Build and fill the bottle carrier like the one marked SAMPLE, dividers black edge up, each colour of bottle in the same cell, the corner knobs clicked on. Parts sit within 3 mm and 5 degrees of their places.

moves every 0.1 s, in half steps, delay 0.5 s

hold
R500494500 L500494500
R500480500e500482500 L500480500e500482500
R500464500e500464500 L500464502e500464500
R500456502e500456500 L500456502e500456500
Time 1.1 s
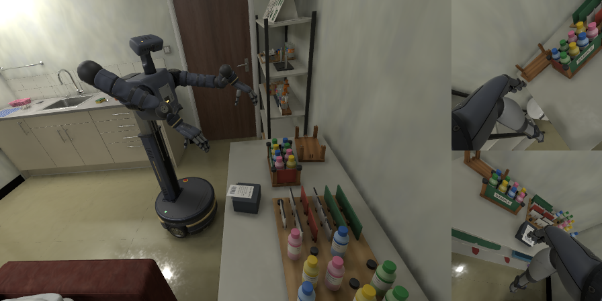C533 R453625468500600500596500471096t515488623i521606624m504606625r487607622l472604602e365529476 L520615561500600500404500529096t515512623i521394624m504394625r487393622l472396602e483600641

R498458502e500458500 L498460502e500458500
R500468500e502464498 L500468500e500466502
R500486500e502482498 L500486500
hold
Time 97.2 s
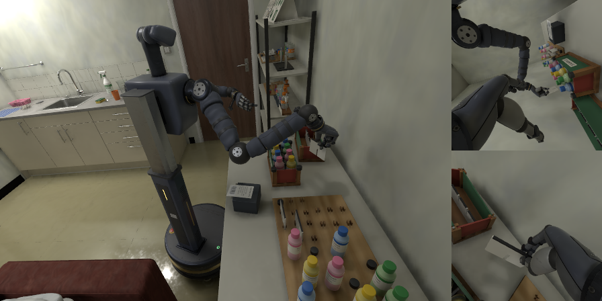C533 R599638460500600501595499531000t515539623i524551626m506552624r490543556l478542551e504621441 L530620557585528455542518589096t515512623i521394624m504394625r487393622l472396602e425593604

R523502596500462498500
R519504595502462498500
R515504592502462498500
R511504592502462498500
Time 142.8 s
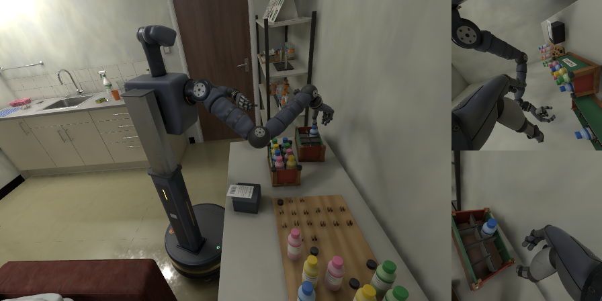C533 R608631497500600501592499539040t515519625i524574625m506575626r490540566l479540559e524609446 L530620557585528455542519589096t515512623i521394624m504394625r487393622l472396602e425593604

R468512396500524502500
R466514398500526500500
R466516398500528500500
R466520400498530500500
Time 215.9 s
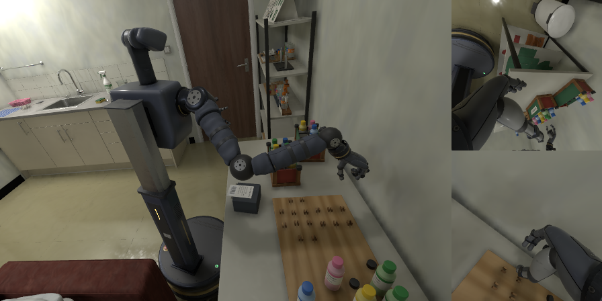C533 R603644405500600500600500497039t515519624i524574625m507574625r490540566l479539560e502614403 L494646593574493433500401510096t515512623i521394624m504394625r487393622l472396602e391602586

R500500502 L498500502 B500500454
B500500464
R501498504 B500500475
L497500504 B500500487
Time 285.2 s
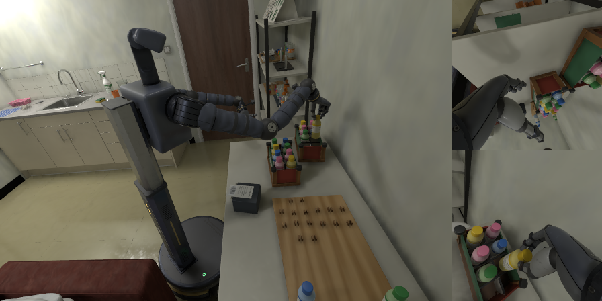C533 R612630518500600500590500545020t515529624i525562626m506564625r490543556l478542551e534606456 L533646551543493410504401509096t515512623i521394624m504394625r487393622l472396602e436601585

R498536502
R498552500
R498564500
R498566500
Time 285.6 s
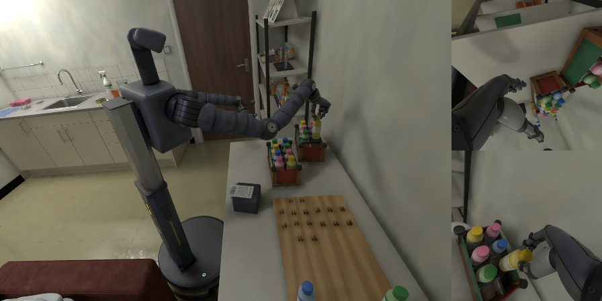C533 R612631518500600500590500545020t515529624i525562626m506564625r490543556l478542551e534606456 L533646551543493410504401509096t515512623i521394624m504394625r487393622l472396602e436601585

R500556500
R500538500
R498522500
R498508500
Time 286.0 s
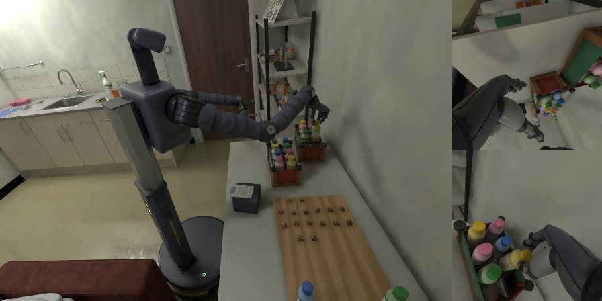C533 R612641519500600500589501545020t515529624i525562626m506564625r490543556l478542551e533608456 L533646551543493410504401509096t515512623i521394624m504394625r487393622l472396602e436601585

Rt501518494i497488496
R500500500
hold
Rt502514496i498492497m500494498
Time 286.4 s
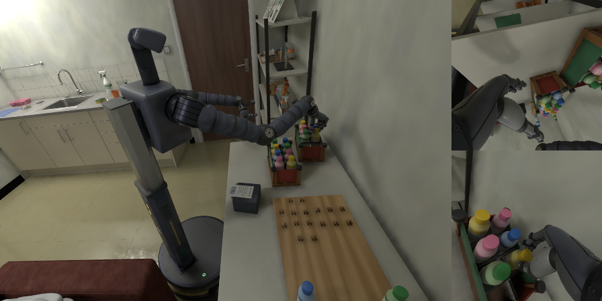C533 R613652519500600500589500545020t515529624i525562626m506564625r490543556l478542551e530612456 L533646551543493410504401509096t515512623i521394624m504394625r487393622l472396602e436601585

Rt501505499i500497499m500498499
Rt501499500i500501500m500501500
Rt500498500i500502500m500502500
Rt500497500i500504500m500504500
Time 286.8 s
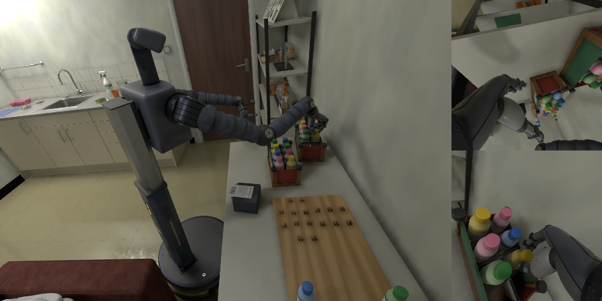C533 R612652519500600500589500545020t514528624i524562626m506564625r490543556l478542551e530613456 L533646551543493410504401509096t515512623i521394624m504394625r487393622l472396602e436601585

Rt500496500i500504500m500504500
Rt501492500i500511500m500508500r500500503l500498504
Rt501494500i500508500m500506500r500499504l500499503
Rt501497500r500498507l501498506
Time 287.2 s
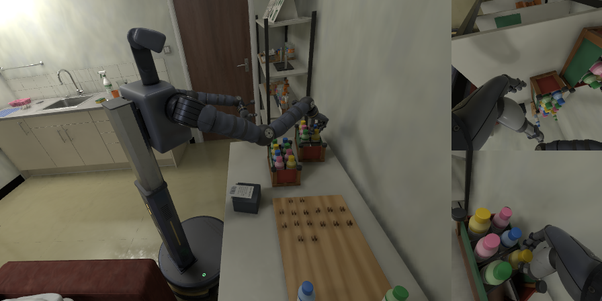C533 R612652519500600500589500545023t514526624i524564626m506566625r490543556l478542551e530613456 L533646551543493410504401509096t515512623i521394624m504394625r487393622l472396602e436601585

Rr500499504l501500503
R500496500r500501504l500500503
R498472498r500500502l500500502
R498446489500504498500r500500502
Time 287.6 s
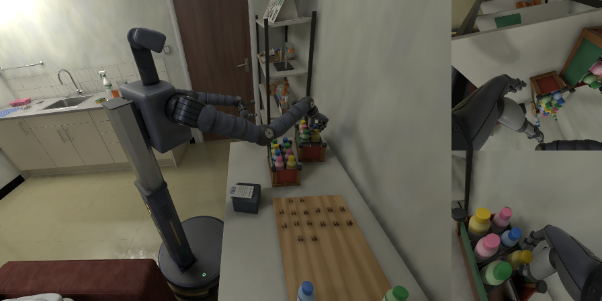C533 R612652519500600500589500545035t515521624i524571626m506572625r490542557l478541553e530613456 L533646551543493410504401509096t515512623i521394624m504394625r487393622l472396602e436601585

R494440456502512498500
R490452421504520499500r500500501l501500501
R488468398505526497500r500499501e492520411
R488484392505528497500
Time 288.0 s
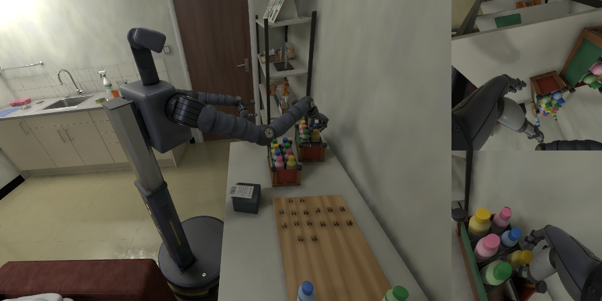C533 R612650519500600500589500545039t515519624i524574626m506574625r490542563l478540557e530612456 L533646551543493410504401509096t515512623i521394624m504394625r487393622l472396602e436601585

R488494392506530499500r500499501l500499501
R488498392506530499500
R487500394504528499500
R487502394505528497500
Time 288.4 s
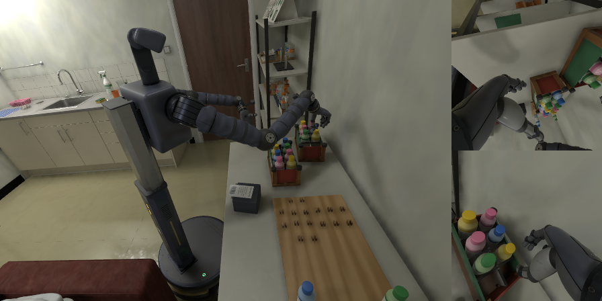C533 R611640507502600502594498535039t515519624i524574626m506574625r490541565l478540559e531614448 L533646551543493410504401510096t515512623i521394624m504394625r487393622l472396602e436601585

R488504392505528497500
R488504392504528499500
R488502392504530499500
R485502394504530499500
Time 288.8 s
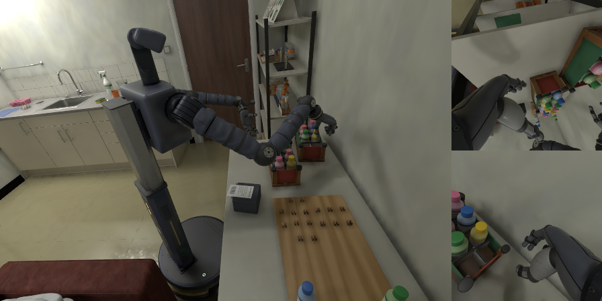C533 R608638480505600506599494511039t515519624i524574626m506574625r490540566l478539560e525618424 L533646551543493410504401509096t515512623i521394624m504394625r487393622l472396602e436601585

R485504394505528497500
R487504394505528497500
R487502394504528499500
R487504394504528499500
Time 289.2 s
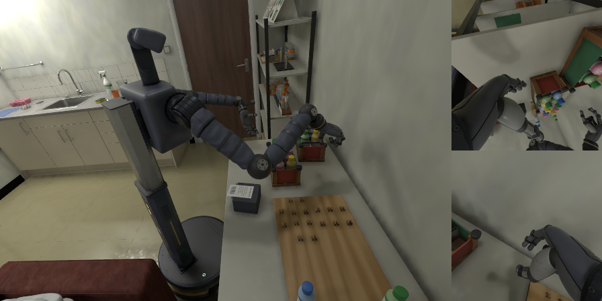C533 R606639459508599509599492491039t515519624i524574626m506574625r490540566l478539560e519619411 L533646551543493410504401509096t515512623i521394624m504394625r487393622l472396602e436601585

R487504394505530497500
R487504394505530497500
R485504394504528499500e467506480
R485504394504528499500e471504480
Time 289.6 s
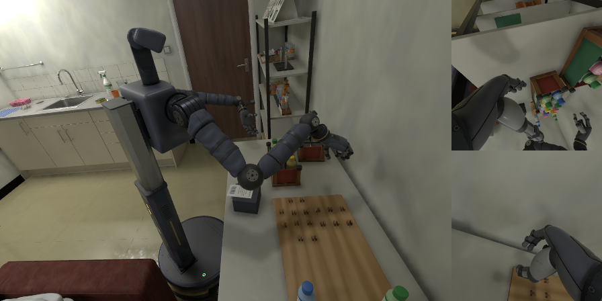C533 R603640433513599511594491467039t515519624i524574626m506574625r490540566l478539560e507621397 L533646551543493410504401509096t515512623i521394624m504394625r487393622l472396602e436601585

R487504394503530496500e474504485
R487504394503530496500
R487504394505530497500
R487504394505528497500
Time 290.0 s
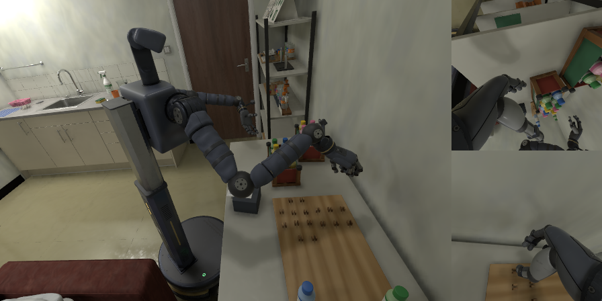C533 R601640412517598512585491449039t515519624i524574626m506574625r490540566l478539560e501623393 L533646551543493410504401509096t515512623i521394624m504394625r487393622l472396602e436601585

R487502394505528497500
R487502394504530499500
R487502394504530499500
R487502396505528497500e503484486
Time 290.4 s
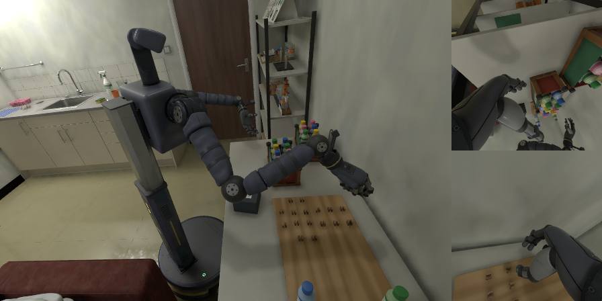C533 R598641388522597511572492431039t515519624i524574626m506574625r490540566l478539560e495624390 L533646551543493410504401509096t515512623i521394624m504394625r487393622l472396602e436602585

R487502396503528496500
R487502394503530496500
R487502394505530497500
R487504396505530497500
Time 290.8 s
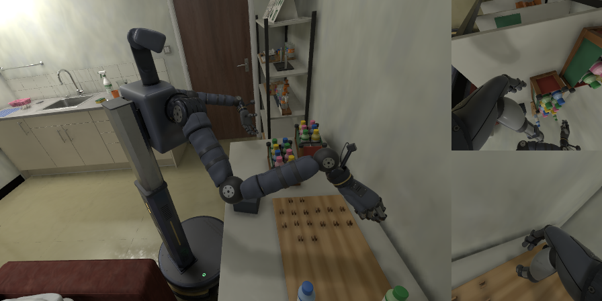C533 R596642364526596510555494416039t515519624i524574626m506574625r490540566l478539560e493624388 L533646551543493410504401509096t515512623i521394624m504394625r487393622l472396602e436602585

R487506396505530497500
R488508400503528496500
R492518423502522498500
R493528448500514500500
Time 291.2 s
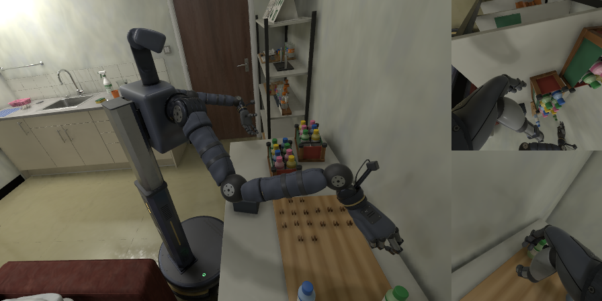C533 R593642338531595508532497405039t515519624i524574626m506574625r490540566l478539560e496618385 L533646551543493410504401509096t515512623i521394624m504394625r487393622l472396602e436602585

R497520475
R499506494498502500500
hold
hold
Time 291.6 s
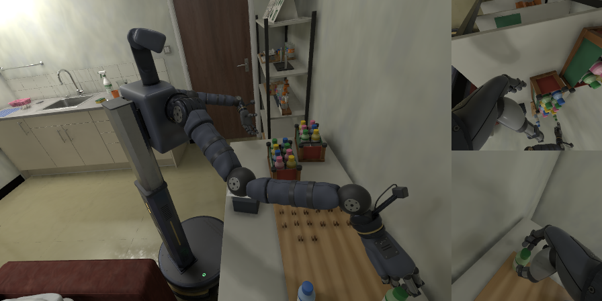C533 R591644319534594505515500401039t515519624i524574626m506574625r490540566l478539560e501611384 L533646551543493410504401509096t515512623i521394624m504394625r487393622l472396602e436602585

R501506504t500504500i500494500m500496500
R502514509t500505500
R501528506500502498500t500505500i500493499m500496500
R500538502t500504500i500493499m500496500
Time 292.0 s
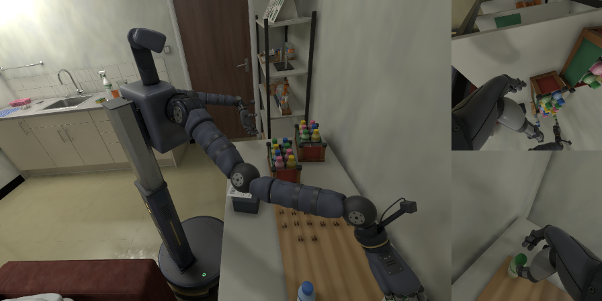C533 R590648314534594504510500401039t515519624i524574626m506574625r490540566l478539560e504607383 L533646551543493410504401509096t515512623i521394624m504394625r487393622l472396602e436602585

R500526500t500504500i500494500m500496500
R500508500t500504500m500496500
Rt500504500i500501500m500496500
Rt500499500m500496501
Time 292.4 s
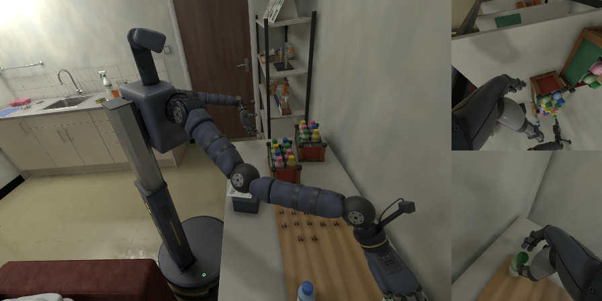C533 R590650315534594503510500401032t515523624i524569626m506571625r490540566l478539560e504608384 L533646551543493410504401509096t515512623i521394624m504394625r487393622l472396602e436602585

Rt500501499i499498499m500501500
Rt500508498i499494499m500497499r500500499l501500499
Rt501515496i499491498m500496497r500500497l501500497
Rm500494498
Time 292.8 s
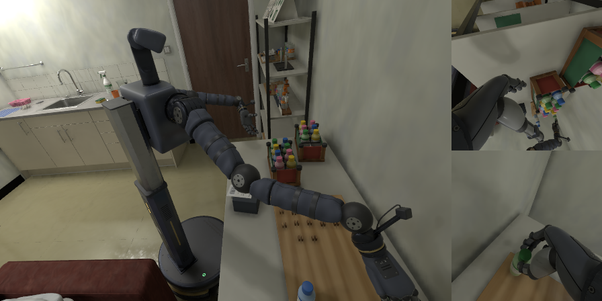C533 R590655315535594503509500400023t515527625i524564626m506566625r490540566l478539560e505609385 L533646551543493410504401509096t515512623i521394624m504394625r487393622l472396602e436602585

Rr500500497
Rr500500497l501501497
Rt501513497i498492498
Rt501514497r500500497
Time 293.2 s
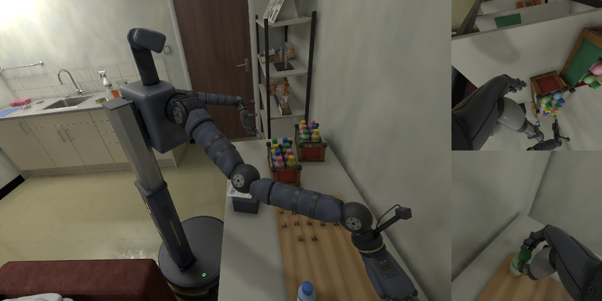C533 R590655315535594503509500400021t515528624i524564625m506565625r490540565l479539559e505609385 L533646551543493410504401509096t515512623i521394624m504394625r487393622l472396602e436602585

R499494504500498500500m499494498r500501497l500500498
R502478521500494500500t501515496i499491497l500500498
R504458542500488500500m500493497r500501497l500500498e474518495
R507450571500480500500t502516495i499490497l500501498e468528498
R509454593500472500500t502518494i498490497m500492496r500501498e467534504
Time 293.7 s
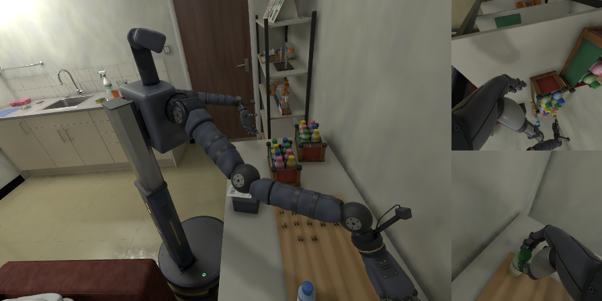C533 R590655315535594503509500400021t515528624i524564625m506565625r490540561l479540555e505609385 L533646551543493410504401509096t515512623i521394624m504394625r487393622l472396602e436602585

R509464603500470500500
R513468606502468500500t503518495m499492497r500501499l500501499
R513472606502468500500r499502499
R512474608502468500500
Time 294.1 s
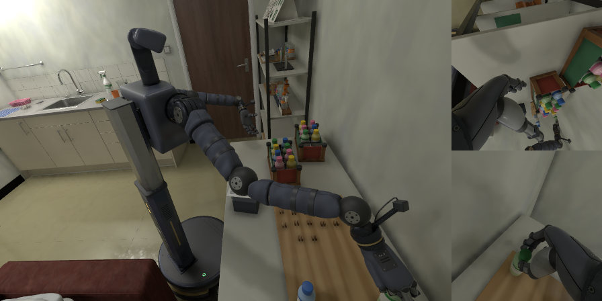C533 R591649321534594505516500401020t515528624i524563625m506565625r490541558l479540552e500614384 L533646551543493410504401509096t515512623i521394624m504394625r487393622l472396602e436601585

R512478610502468500500
R512478610500466500500e495510505
R512480608500466500500e499506504
R512480608502468500500e505504505
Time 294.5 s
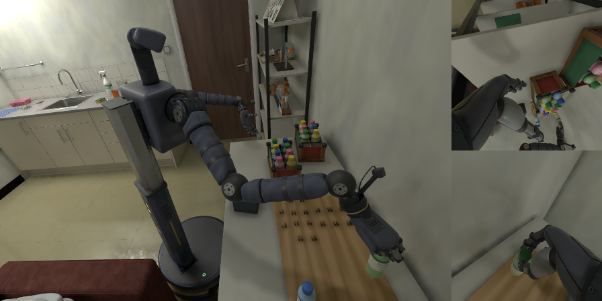C533 R593642341532594512535500406020t515529624i524563625m506565625r490542556l478541551e495619386 L533646551543493410504401509096t515512623i521394624m504394625r487393622l472396602e436601585

R514480608502468498500e511500506
R514482608502468500500
R514482610500468500500
R512482610500468500500
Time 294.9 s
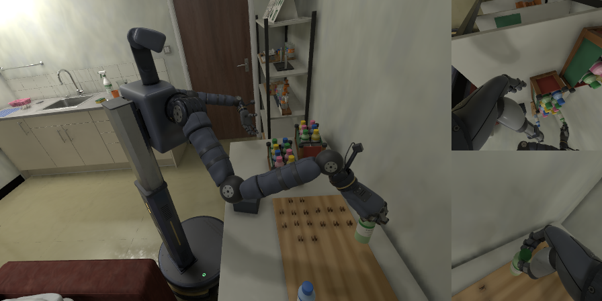C533 R595637365528594519556499417020t516529624i524563625m506564625r490543556l478542551e493623388 L533646551543493410504401509096t515512623i521394624m504394625r487393622l472396602e436601585

R512484608502468500500
R512484608502468498500
R512484608500468498500t501518495
R512484608500468500500e537480511
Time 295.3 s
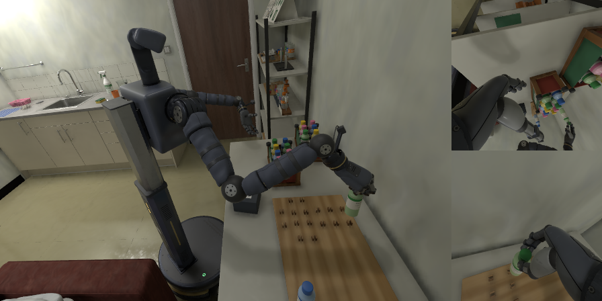C533 R598634389523594525574500433020t516529624i524563625m506564625r490543556l478542551e495623389 L533646551543493410504401509096t515512623i521394624m504394625r487393622l472396602e436601585

R512484608502468500500e540476514
R512484608502468500500
R514484608502468500500
R514484608502468500500
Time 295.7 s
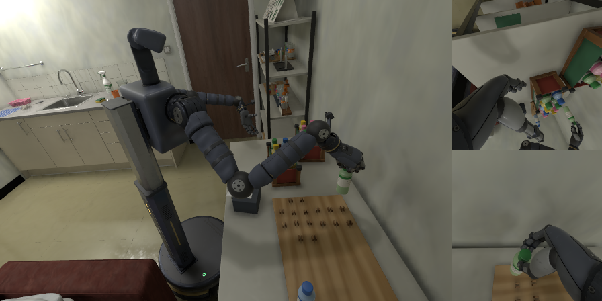C533 R601631414516594530588500453020t516529624i524563625m506564625r490543556l478542551e501622392 L533646551543493410504401509096t515512623i521394624m504394625r487393622l472396602e436602585

R514484610500468498500
R514482610500468498500
R514484610502468500500
R514484610502470500500
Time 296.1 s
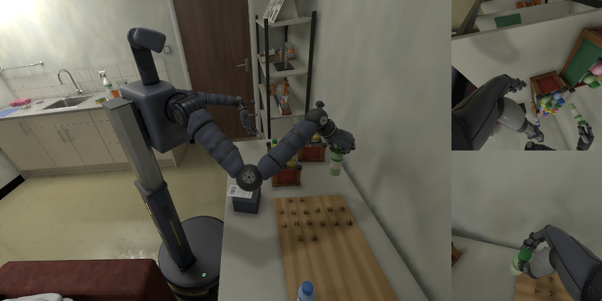C533 R603628438508594533597500476020t515529624i524563625m506565625r490543556l478542551e510617396 L533646551543493410504401509096t515512623i521394624m504394625r487393622l472396602e436601585

R514486610502470498500
R512488610502468498500
R512502610500468498500
R512516602500472498500
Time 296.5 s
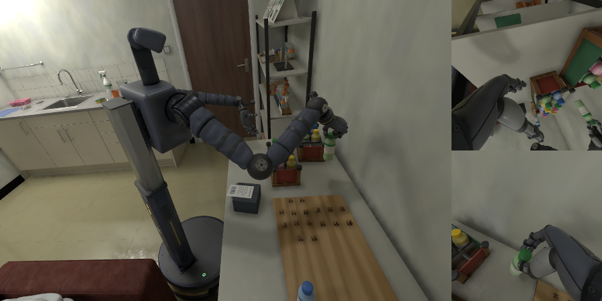C533 R606624465498594533600500504020t515529624i524563625m506565625r490543556l478542551e523612409 L533646551543493410504401509096t515512623i521394624m504394625r487393622l472396602e436601585

R508526569502482500500
R502530531502492500500
R500524510500496498500
R499516504
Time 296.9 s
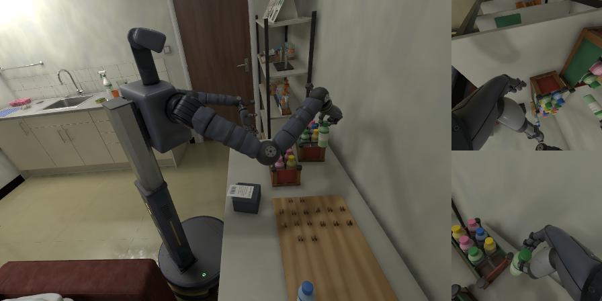C533 R609622490490594533596500528020t515529624i524563625m506565625r490543556l478542551e531610427 L533646551543493410504401509096t515512623i521394624m504394625r487393622l472396602e436601585

R499508504
R499506504
hold
hold
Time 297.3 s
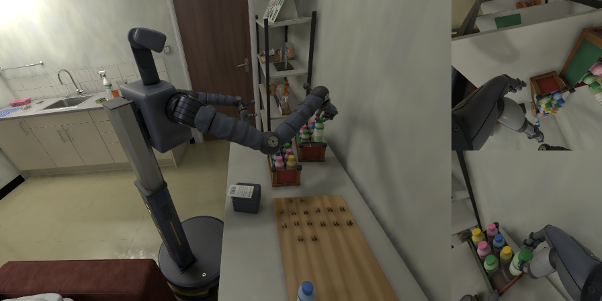C533 R610628503486594531592500539020t515529624i524563625m506565625r490543556l478542551e532610435 L533646551543493410504401510096t515512623i521394624m504394625r487393622l472396602e436601585

hold
hold
hold
hold
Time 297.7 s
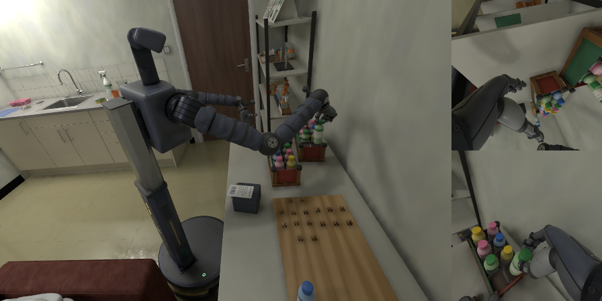C533 R610630503487594531592500540020t515529624i524563625m506565625r490543556l478542551e532611435 L533646551543493410504401509096t515512623i521394624m504394625r487393622l472396602e436601585

hold
R500500500i498489497m501493498
R499506504
R497520504
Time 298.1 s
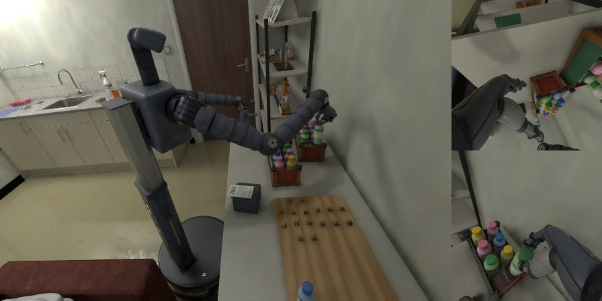C533 R610630503487594531592500540020t515529624i524563625m506565625r490543556l478542551e532611435 L533646551543493410504401509096t515512623i521394624m504394625r487393622l472396602e436601585

R498536502
R500552500
R500564500
R498566500
R498556500
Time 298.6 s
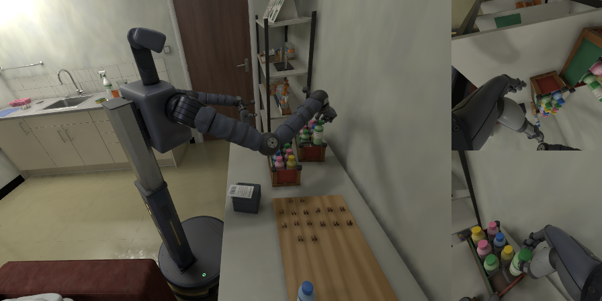C533 R610632504487594531592500540020t515529624i524563626m507565625r490543556l478542551e532611435 L533646551543493410504401509096t515512623i521394624m504394625r487393622l472396602e436601585

R500538500
R500522500
R498510500
hold
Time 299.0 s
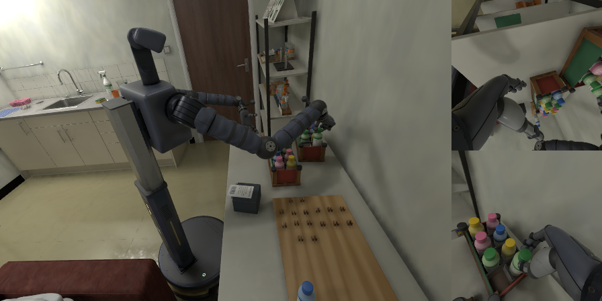C533 R610646504486594531592500540020t515529624i524563626m507565625r490543556l478542551e529617435 L533646551543493410504401509096t515512623i521394624m504394625r487393622l472396602e436601585

hold
hold
Rt501513496i499492497m499494497
Rt500504499i500497499m500498499
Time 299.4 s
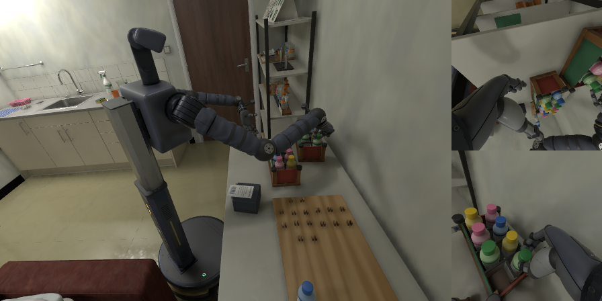C533 R610652504487594531592500540020t515529624i524563626m507565625r490543556l478542551e527618436 L533646551543493410504401509096t515512623i521394624m504394625r487393622l472396602e436601585

Rt500499500i500501500m500501500
Rt500498500i500503500m501503500
Rt500497500i499504500m500504500
Rt500496500i499504500m500504500
Rt500493500i500509500m500507500r500498504l500499504
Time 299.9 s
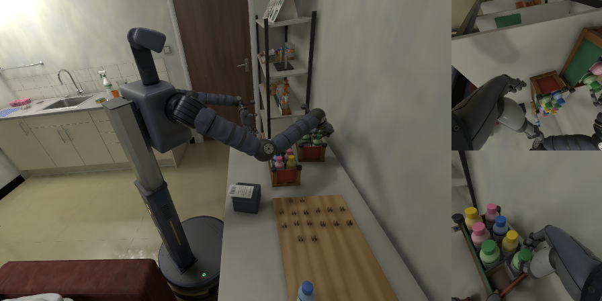C533 R610652504487594531592500540021t515528624i524563625m506565625r490543556l478542551e527618436 L533646551543493410504401509096t515512623i521394624m504394625r487393622l472396602e436601585

Ri500507500r500499504l500499503
Rr500498507l501498506
Ri500501500r500500504l501499503
R500496500r500500504
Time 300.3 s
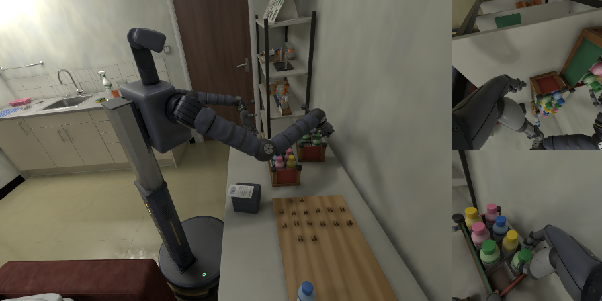C533 R610652504487594531592500540028t515525625i523568626m507569625r490543556l478542551e527618436 L533646551543493410504401509096t515512623i521394624m504394625r487393622l472396602e436601585

R500472500r500500502l500500502
R497444493m499500500r500500502
R492432466r500500502
R486434434l501500502
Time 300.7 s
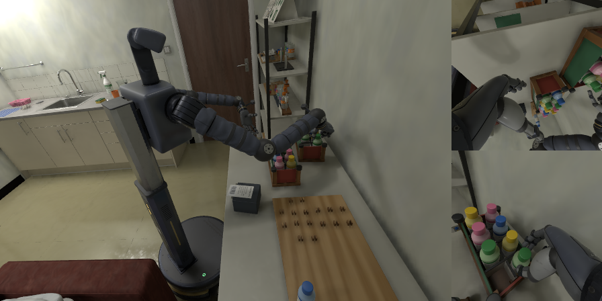C533 R610652504487594531592500540040t515519624i524574626m507574625r490541561l478540555e527618436 L533646551543493410504401509096t515512623i521394624m504394625r487393622l472396602e436601585

R480446413500502502500r500499501
R477458404498504502500
R475470402498504502500r500499501
R474476402498504502500
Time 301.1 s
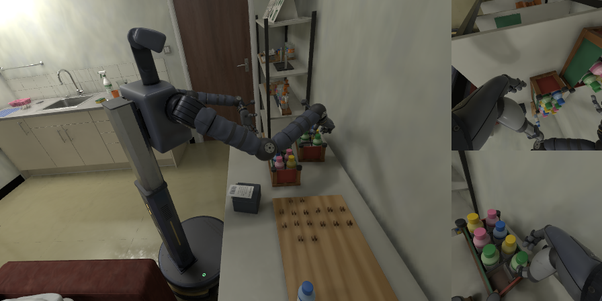C533 R609642501487594531592500539040t515519624i524574626m506575625r490541565l478539558e528616432 L533646551543493410504401510096t515512623i521394624m504394625r487393622l472396602e436601585

R472480399498504502500
R470484399498506500500
R470488399498506500500
R470490399496508501500
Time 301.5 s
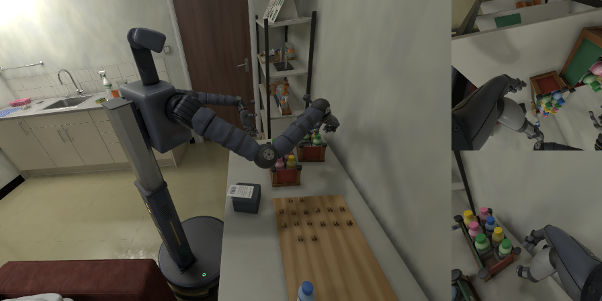C533 R605633483488594531593500537040t515519624i524574626m506575625r490540566l479539559e526614420 L533646551543493410504401509096t515512623i521394624m504394625r487393622l472396602e436601585

R468492400496508501500
R466492400496508501500
R466496400496508501500
R466498400496510501500
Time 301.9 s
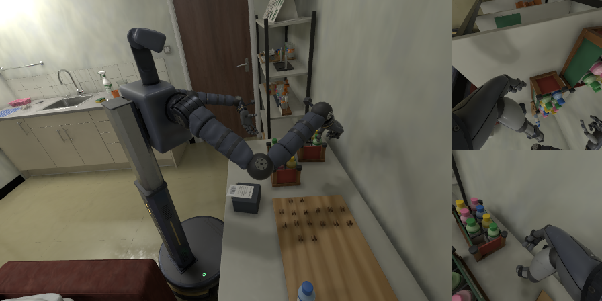C533 R599629461489595530594500533040t515519624i524574626m506575625r490540566l479539560e519612401 L533646551543493410504401509096t515512623i521394624m504394625r487393622l472396602e436601585

R464500400493510503500
R462502399493512503500
R462504399494512501500
R459506401494512501500
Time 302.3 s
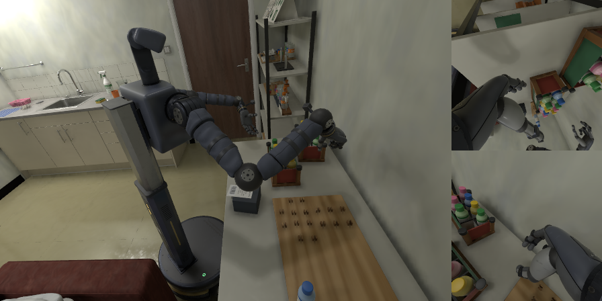C533 R592627439491596528596501527040t515519624i524574626m506575625r490540566l479539560e508612389 L533646551543493410504401509096t515512623i521394624m504394625r487393622l472396602e436601585

R457508403494512501500
R457510403494514501500
R457512403494514501500
R457512404493514503500
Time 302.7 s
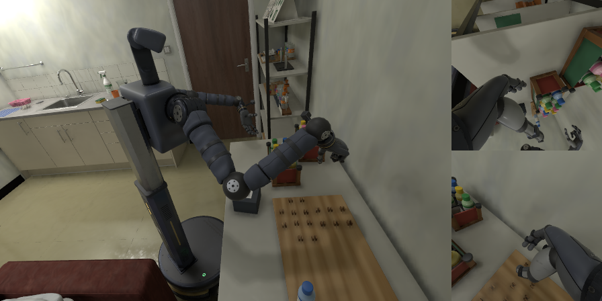C533 R584627417493597525598502519040t515519624i524574626m506575625r490540566l479539560e497616385 L533646551543493410504401509096t515512623i521394624m504394625r487393622l472396602e436601585

R457512404492516501500
R454514406492516501500
R452516408494516501500
R452516408492516501500
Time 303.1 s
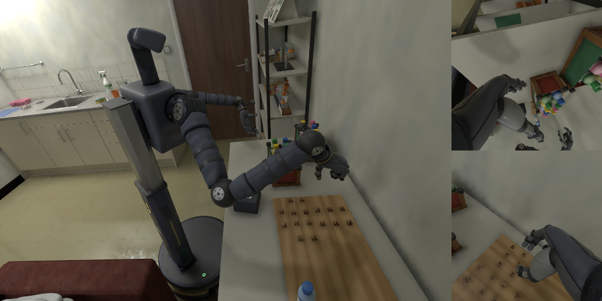C533 R575628395495598522600503509040t515519624i524574626m506575625r490540566l479539560e486620382 L533646551543493410504401509096t515512623i521394624m504394625r487393622l472396602e436601585

R452518408492518501500
R452520410492518501500
R452522410492518501500
R449524411490518500500
